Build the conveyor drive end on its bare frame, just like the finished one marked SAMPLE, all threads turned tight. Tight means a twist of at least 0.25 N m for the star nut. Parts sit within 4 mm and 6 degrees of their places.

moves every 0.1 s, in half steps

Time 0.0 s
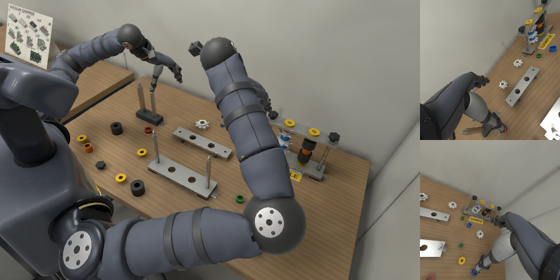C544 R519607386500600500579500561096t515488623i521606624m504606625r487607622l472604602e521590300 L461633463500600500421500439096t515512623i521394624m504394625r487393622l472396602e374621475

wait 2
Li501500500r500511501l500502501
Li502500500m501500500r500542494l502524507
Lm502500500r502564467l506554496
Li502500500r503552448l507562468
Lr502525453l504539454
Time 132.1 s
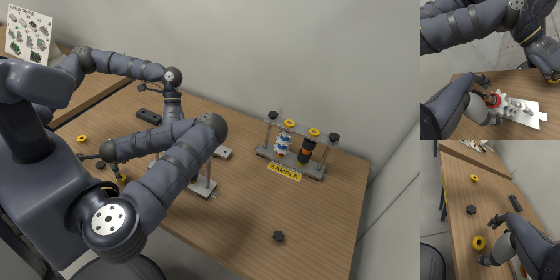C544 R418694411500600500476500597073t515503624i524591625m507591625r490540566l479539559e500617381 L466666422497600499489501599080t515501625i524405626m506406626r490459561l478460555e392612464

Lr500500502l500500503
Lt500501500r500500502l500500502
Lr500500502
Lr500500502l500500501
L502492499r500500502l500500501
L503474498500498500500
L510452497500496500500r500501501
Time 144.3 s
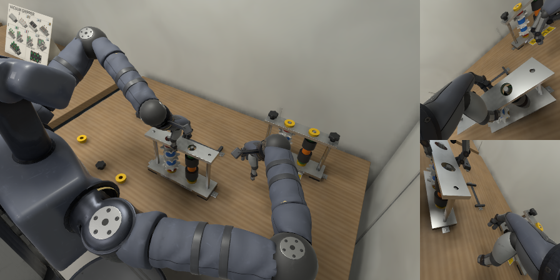C544 R535671397500600500483500599073t515503624i524591625m507591625r490540566l479539559e533616295 L476662416499600502448501415050t515486624i524421626m506421626r490457556l478458551e409590448

hold
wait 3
L499500498501500506500
L499502498505500509500
L499506498504500507500
L500510500
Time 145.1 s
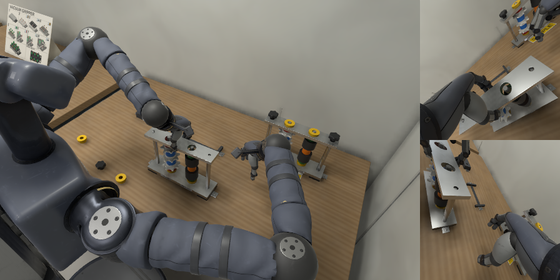C544 R535671397500600501483500599073t515503624i524591625m507591625r490540566l479539559e533616295 L476662416495600503448500415050t515486624i524421626m506421626r490457556l478458551e411589447

L498510501
hold
hold
L500494500t502468492m500519494
L500478500
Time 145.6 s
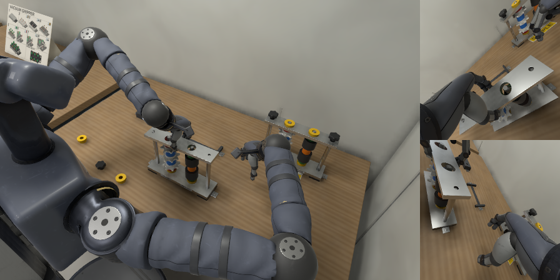C544 R535671397500600500483500599073t515503624i524591625m507591625r490540566l479539559e533616295 L476662416494600503448500415050t515486624i524421626m506421626r490457556l478458551e411590447

L500464500
L499460498
L499472498
Lt501470493
hold
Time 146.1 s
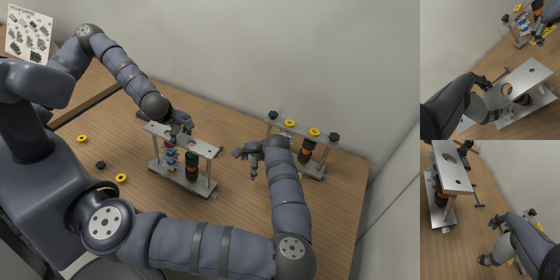C544 R535671397500600500483500599073t515503624i524591625m507591625r490540566l479539559e533616295 L476656416494600503448500415050t515486624i524421626m506421626r490457556l478458551e409587447

Lt501472494i499511499m500518495
hold
Lt501473494i500510498m500517495
L497498499t500474495
L497502499498500497500i499509499
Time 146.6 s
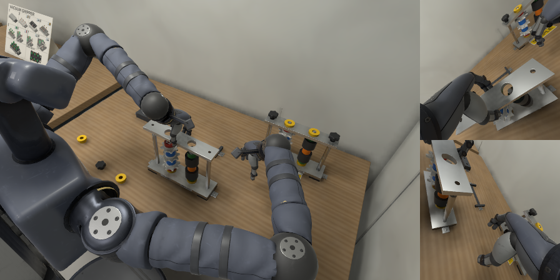C544 R535671397500600500483500599073t515503624i524591625m507591625r490540566l479539559e533616295 L476656416494600503448500415050t515486624i524421625m507421626r490457556l478458551e409587447

L497504499496502493500i499509499
L498506501
L498508501t501472494
L499508498499500498500t502470493i499511498m499518494
L499508498t502468493m499519494
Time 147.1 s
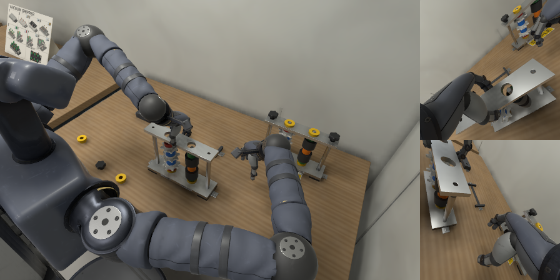C544 R535671398500600500483500599073t515503624i524591625m507591625r490540566l479539559e533616295 L476659416497600501447500415050t515486624i524421626m506421626r490457556l478458551e408589448

L500508500t502467492i499512498m499520494
L498508501t502466492
L498506501
L499506498t502467492e503498496
L499508498e504498495
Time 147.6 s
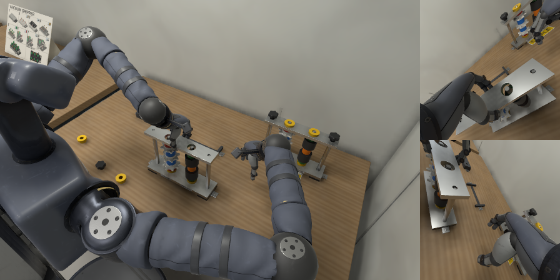C544 R535671398500600500483500599073t515503624i524591625m507591625r490540566l479539559e533616295 L476662416498600501447500415050t515486625i524421625m506422626r490457556l478458551e409590449

L499508498
L500506500t502469493i499511499m500519494
L500506500
hold
hold
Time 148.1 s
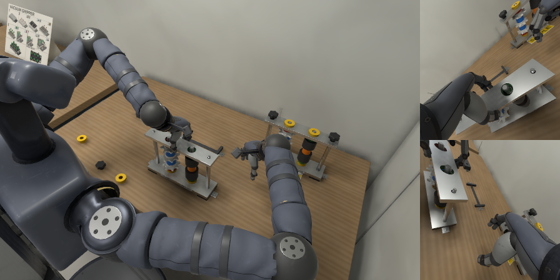C544 R535671397500600500483500599073t515503624i524591625m507591625r490540566l479539559e533616295 L476664416498600501447500415050t515486625i524421626m506421626r490457556l478458551e409591449

L497498499
Lt502470493m499518494
L500500500t501477496i499508499m499514496
L500500500t500492499i500503500m500505499
Lt500501500i500499500m500499500
Lt500502500i500498500m501498500
Lt500503500i500496500m500497500
Lt500503500i500496500m500496500
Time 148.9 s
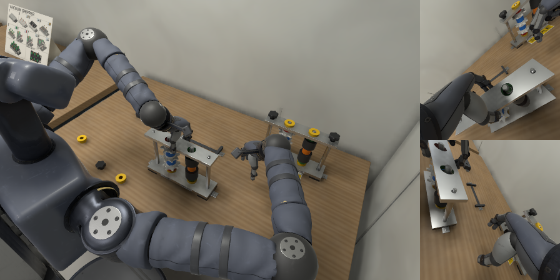C544 R535671397500600500483500599073t515503624i524591625m507591625r490540566l479539559e533616295 L476664416498600501447500415057t515490625i524418626m506419626r490457556l478458551e409591449

Lt500510500i500489500m500489500r500500503l500501504
Lt500508500i500492500m500491500r500501504l500501503
Lr500502507l501502506
Lt500501500r500501504l500501503
Lr500499504
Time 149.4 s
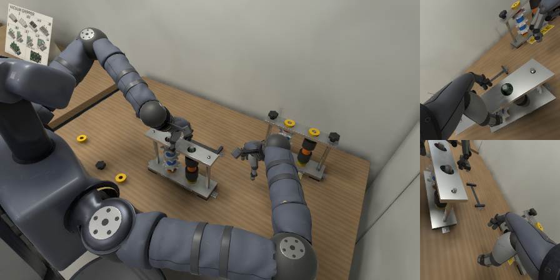C544 R535671397500600500483500599073t515503624i524591625m507591625r490540566l479539559e533616295 L476664416498600501447500415074t515498625i524409626m506409626r490459562l478460556e409591449

Lr500500502l500500502
R497496499 Lr500500502
R481480499500494500500
R461458499500490500500 L497496499r500501501l501500502
R443442500500484500500 L496478500r500501501
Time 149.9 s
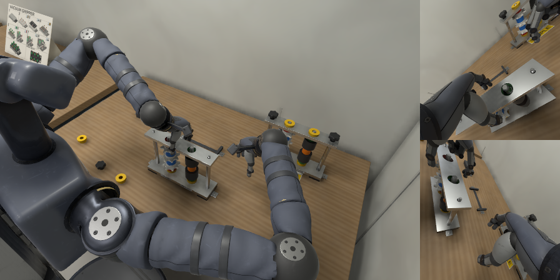C544 R530665397500600501478499598073t515503624i524591625m507591625r490540566l479539559e532615295 L476663416498600501447500415074t515498625i524409626m506409626r490459565l478461559e409591449

R428434499500480500500 L490458506502502499500
R415438499500476500500 L475444521500506500500r500500501
R409446501500474500500e499474514 L459444534499514498500r500500501
R401460503498470501500e500472521 L443468550495524496500
R396474503498468501500 L433496560494532494500
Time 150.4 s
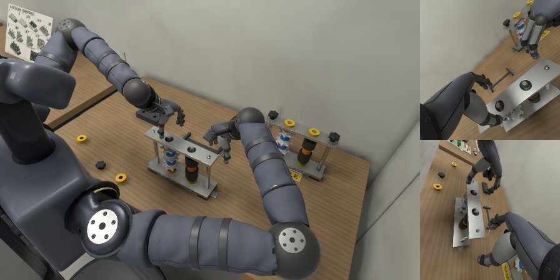C544 R506651397500600500455500589073t515503624i524591625m507591625r490540566l479539559e532609298 L466652424500600500436500423074t515498625i524409626m506409626r490460566l479461560e393587455

R396492506498468501500 L429514565494534494500e360538553
R396504506500468500500 L430520564494536494500
R396518503500468500500 L432518563493536495500
R399528504500468500500 L430518564494536497500
R403534506501470502500e499492564 L430518564494536497500
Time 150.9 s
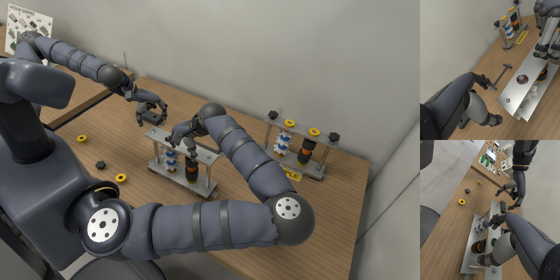C544 R478655398501600500430500572073t515503624i524591625m507591625r490540566l479539559e533606310 L447657441504600493414500449074t515498625i524409626m506409626r490460566l479461560e353602465

R404540508499472503500 L431518566493536495500
R405542510498476501500 L431518566492536498500
R407546513500480500500 L433520565492538498500
R409550514501482502500e483498589 L437522560492538498500
R411552517501486502500 L442522555493538499500
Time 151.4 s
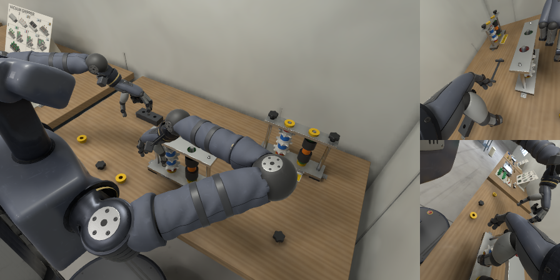C544 R452667401500600500417500556073t515503624i524591625m507591625r490540566l479539559e531605333 L429662458503599484402500480074t515498625i524409626m506409626r490460566l479461560e325616457

R415556520501490502500 L448522550495538498500
R418558521501492502500 L454526544493538499500
R420560524 L459528537493538499500
R421562526 L465530531493538499500
R422564525 L471534526492536502500
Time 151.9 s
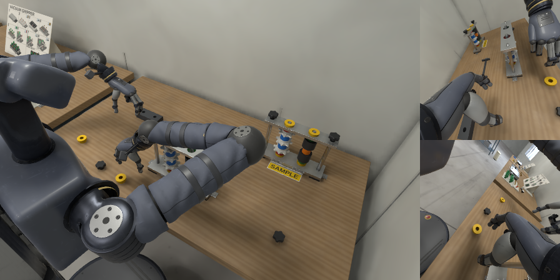C544 R430684407500600500414500552073t515503624i524591625m507591625r490540566l479539559e520609359 L417670468497597477401501515074t515498625i524409626m506409626r490460566l479461560e321621456

R427562525502500499500e446536580 L475536521492536502500e527498515
R441552521e454536562 L483538514493538504500
R458538514e466530542 L489538509493538504500
R477520508e486518519 L494540501493536504500
Re494510506 L498540497495534503500
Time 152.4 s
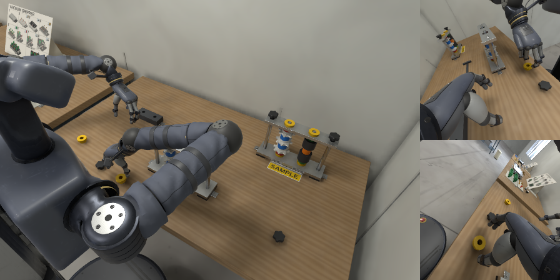C544 R417694411500600500414500552073t515503624i524591625m507591625r490540566l479539559e509617374 L413680471486595472412501547074t515498625i524409626m506409626r490460566l479461560e331621461

L501536493495530503500
L503528494495522503500
L503514496498512501500
L501504497
hold
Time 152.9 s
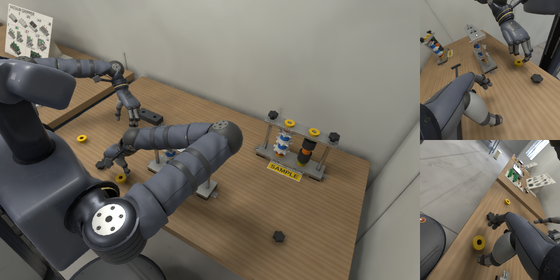C544 R418694411500600500414500552073t515503624i524591625m507591625r490540566l479539559e509617374 L413685469481594472419501559074t515498625i524409626m506409626r490460566l479461560e337624464

hold
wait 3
R502500499
hold
hold
hold
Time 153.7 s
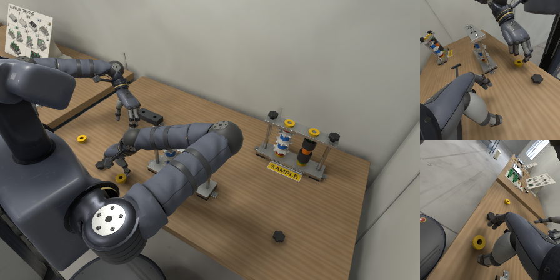C544 R418694411500600500414500552073t515503624i524591625m507591625r490540566l479539559e509617374 L413685469481594472419501559074t515498625i524409626m506409626r490460566l479461560e337624464

R499520498t500509500i500491500m500492500 L500500500
R499540498t500512500i500488500m500488500
R502548499498500501500t500512500i500488500m500488500
R502546499t500511500i500488500m500488500
R500532500t500510500i500489500m500488500
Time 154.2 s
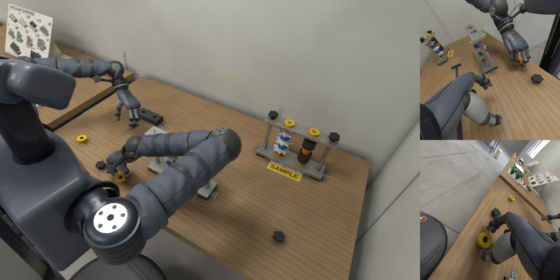C544 R418703411500600499414500552046t515516624i524577625m507577625r490540566l479539559e509625374 L413685470481594472419501559074t515498625i524409626m506409626r490460566l479461560e337624464

R500516500t500509500i500495500m500495500
R500506500t500502500i500496500m500495500
Rt500499500i499499500m500499500
Rt500503499i499496499m500496499r500500499
Rt501506499r500500497l501500497
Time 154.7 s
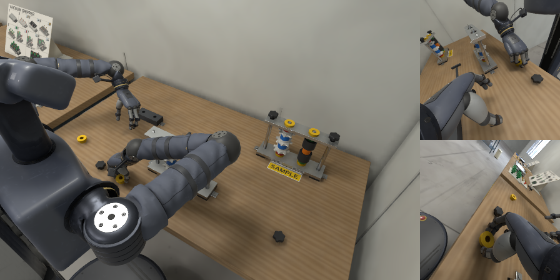C544 R418706411500600499414500552034t515521625i524570625m507569625r490540566l479539559e509627375 L413685469481594472419501559074t515498625i524409626m506409626r490460566l479461560e337624464

Rt501508499i500496500m500496499
Ri500496500r500500497
Rt500507499r500500497l501501497
Rt500507499i499495499m500496499
Rr500500497
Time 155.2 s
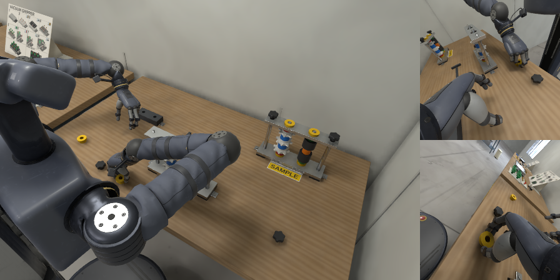C544 R418706411500600499414500552032t515522624i524569626m507568625r490540561l479540554e509627375 L413685469481594472419501559074t515498625i524409626m506409626r490460566l479461560e337624464

Rt500508499r500501497l500501498
R500496500t501510498i500495499m499495499
R506474499500502500500t501514497i499493498m499494498r500501498l500501498
R515448498500506500500r500501498
R528426496500510500500t501514497i499491498m500493498l500501499e524438473
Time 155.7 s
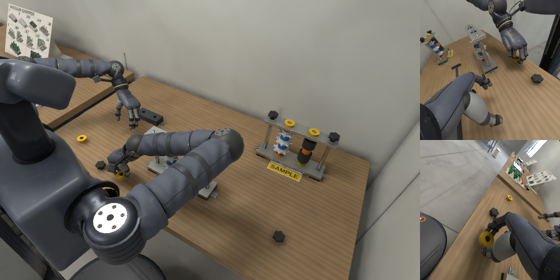C544 R420698411500600500416500554031t515522624i524569625m506567625r490541558l479541552e510623373 L413685470481594472419501559074t515498625i524409626m506409626r490460566l479461560e337624464

R538414495500514500500r500501498e530430460
R545408495500518500500t501516496l500501499e532430450
R547408494500518500500m500493498r500501499e531434444
R549408493500518500500t501515497r500501499e528434439
R552412494498520501500t501513497i499492498m500494498e526440433
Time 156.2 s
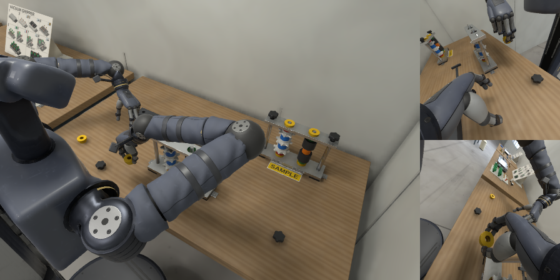C544 R433673410499600500426500568030t515523624i524569626m506567625r490542556l478542551e519604359 L413685470481594472419501559074t515498625i524409626m506409626r490460566l479461560e337623464

R559416495498522501500t501512497
R565422493500526500500t501511498i499493499m500495499
R574430493500530500500t501510498
R581440494500532500500t501512498
R587452492498534501500t501511498
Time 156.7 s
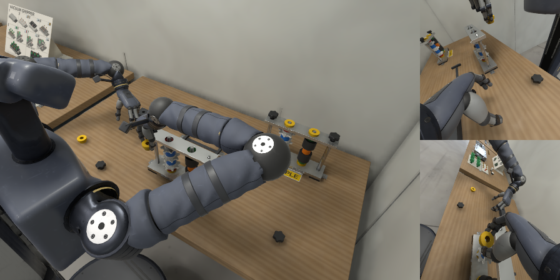C544 R452654408499600501447499585031t515522624i524568626m506567626r490543556l478542551e526595338 L413685469481594472419501559074t515498625i524409626m506409626r490460566l479461560e337623464

R588460494498534501500t501509499i499495499m500496499e514488423
R589468496499534498500t501507499m500497499r499500501l500500501
R590478498499536498500t501505499i499496499m500498499r500500502l500499502
R593496503500536500500t500505499i499497499r500499503l501499503
R591510511500532500500t500504499m500499499r500499503l501499503
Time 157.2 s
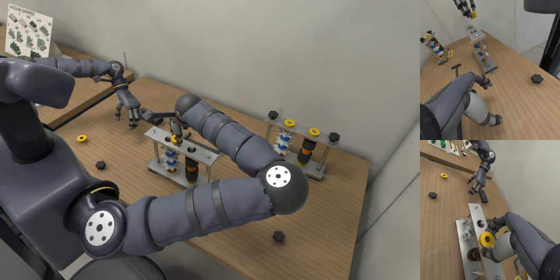C544 R477649408498600501477499597032t515521624i524568626m506567626r490542558l479541553e530595319 L413685469481594472419501559074t515498625i524409626m506409626r490460566l479461560e337623464

R576518513500526500500t500507499m500498499r500499503
R554520511499518498500t501512498i499494499m500496499r500500501
R526514506499510498500t501517497i499492498m500494498r500501499l500500499
Rt502518496i499490498m500492498r500501497l500500498
R500500500t501516497i499491498m500493498
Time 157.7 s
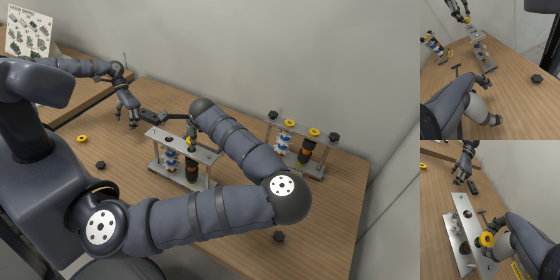C544 R487652410498600500489500599030t515523624i524569626m506567626r490542558l478541553e531599316 L413685469481594472419501559074t515498625i524409626m506409626r490460566l479461560e337623464

Rt501513497i499492498m500494498r500501497l500501498
R500502500t501509498i499494498m500496498e497494499
R500510500t501507499i499495499m500497499
R497520499503500501500t501506499i499496499m500498499r500500501l500500501
R497522499t501509498i499495499m500497499
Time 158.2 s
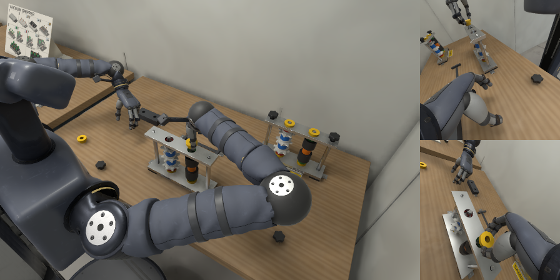C544 R487655410498600501489499599031t515521624i524568626m506567625r490543557l478542552e531599316 L413685470481594472419501559074t515498625i524409626m506409626r490460566l479461560e337623464

R499518498t501511498i499494499l501500500
R499516498t501512498m500496499r499500499
R499516498t501513497i499492498m500495498l500500499
R500516500t501513498
R500516500t501511498i499493498
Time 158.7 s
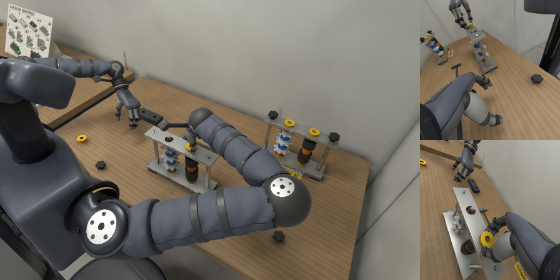C544 R487660410498600501489498599030t515522624i524568626m506567625r489543557l478542551e532601316 L413685469481594472419501559074t515498625i524409626m506409626r490460566l479461560e337623464

Rm500496499
Rt501511498
Rr500501499
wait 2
Lt500501500i498498500m499506499
Lt500506500i496493500m499523491
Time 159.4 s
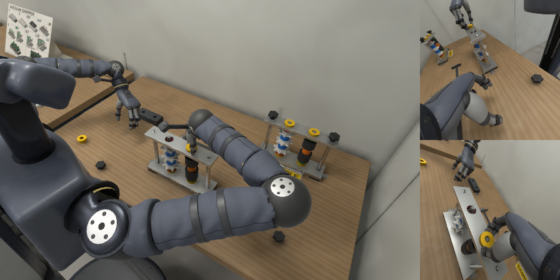C544 R487661410498600501489498599031t515522624i524568625m506567625r490543556l478542551e532602317 L413685469481594472419501559073t515498625i524409626m506410625r490460566l479461560e337623464

Lt500511499i493488499m499543469
Lt500512498i493488498m500539455
Lt500509499m501523463
hold
Lm501502493
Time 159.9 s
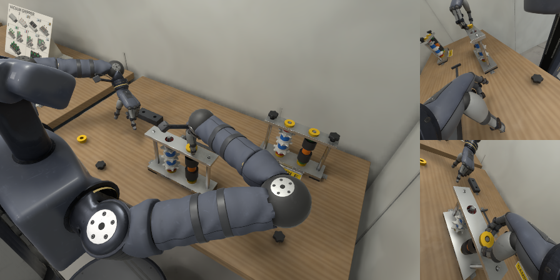C544 R487661410498600501489498599031t515522624i524568625m506567625r490543556l478542551e532602317 L413685469481594472419501559072t515512623i516395624m506456579r490460566l479461560e337623464

Lm500500495
Rt501508499i499495499m500497499 L496500500t500492501i499504501
Rt500503500i500498500m500499500 L471506498497508504500t500485501i499511501
Rt500499500i500501500m500501500 L442512495494518506500i500511501
Rt500498500i500502500m500502500 L416516494492526507500t500494500i500506500
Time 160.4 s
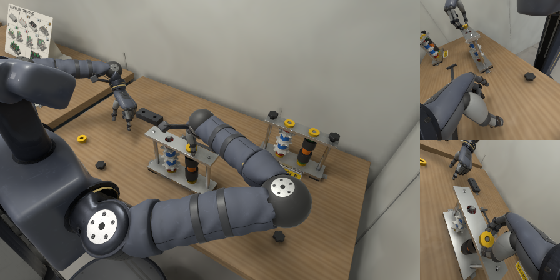C544 R487661410498600501489498599032t515521625i524569626m506568626r490543556l478542551e532602317 L407686469477593472423500564054t515499624i515405625m506456574r490460566l479461560e335624463

Rt500497500i500503500m500503500 L400518494493530508500t500498500i500502500
Rt500496500i500504500m500504500 L392520491493530508500i500503500
R500496500t500488500i500512500m500513500r500498503l501498502 L391520490493526508500e457502480
R503478498t501479499i500518500m500519500r500499503l500499503 L394520491496526509500e458500478
R511458496t501486500r500498506l501498506 L398520493496526509500e462504478
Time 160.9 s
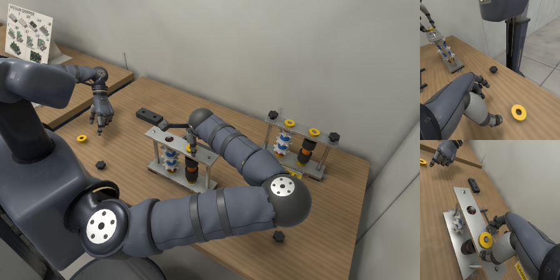C544 R487659410498600501489499599057t515509625i524581626m506581626r490542558l478540553e532601316 L378692467464590474442500581050t515497624i515409625m506456574r490460566l479461560e324626458

R531438485500496500500t500494500r500499503 L414518493495520507500e467504482
R552428473500492500500t500502500i499502499r500500502l500500503 L435512495497514506500e477500488
R572448457500484500500r500498503l500500502 L466506496499510503500
R583478444498478501500 L490500499
R588510440497472499500r500499503
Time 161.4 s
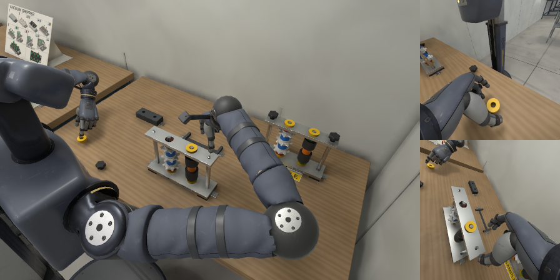C544 R502645401498600501478499598070t515504624i523589625m506589626r490540564l478539558e531604301 L363695466458588477452500588050t515497624i515409625m506456574r490460566l479461560e319626454

R585530439499470498500r500500502l501500501e496544440
R582538438499470498500l501500501e493538442
R582538438499470498500r500501501
R580542439499470498500
R580546439499472498500
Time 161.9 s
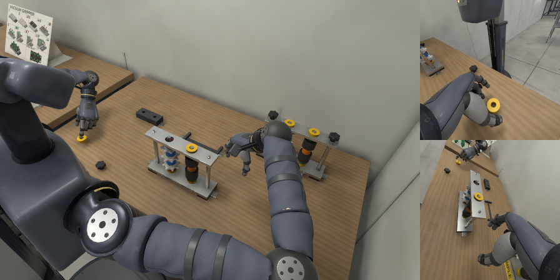C544 R525655385499600500452499588070t515505624i523589625m506589626r490540566l479539559e530615287 L363694466458588477452500588050t515497624i515409625m506456574r490460566l479461560e319626454

R576552439499474498500
R574556440499476498500
R570560440499480498500
R566566442499482498500e495514487
R563570444499486498500e496508493
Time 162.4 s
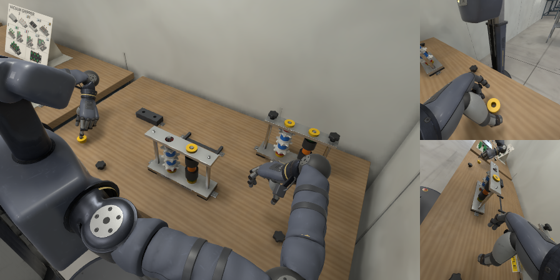C544 R544671368499600500435500576070t515505624i523589625m506589626r490540566l479539559e529621282 L364694466458588477452500588050t515497624i515409625m506456574r490460566l479461560e319626454

R559574446501490497500
R553578447501492497500
R547578449500494500500
R538568458
R527552471
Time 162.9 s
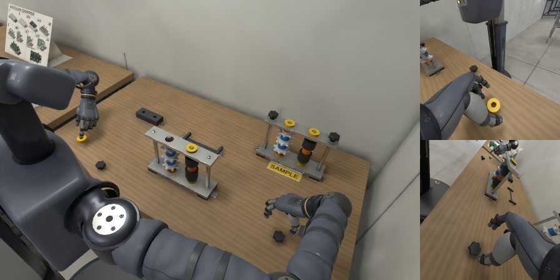C544 R558691355499600500431499572070t515505624i523589625m506589626r490540566l479539559e529625282 L364694466458588477452500588050t515497624i515409625m506456574r490460566l479461560e319626454

R513528486
R503508496499500498500
hold
hold
L500520500t500495500i500505500
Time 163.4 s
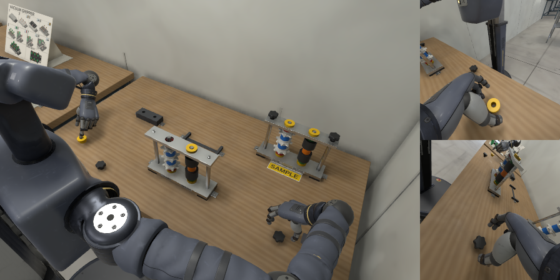C544 R560694353500600500431500572070t515505624i523589625m506589626r490540566l479539559e529626282 L364694466458588477452500588050t515497624i515409625m506456574r490460566l479461560e319626454

L502540499499500503500t500487500i500513500
L500548500i500513500
L500544500t500489500i500513500
L499530498t500490500i500512500
L499516498t500491500i500505500
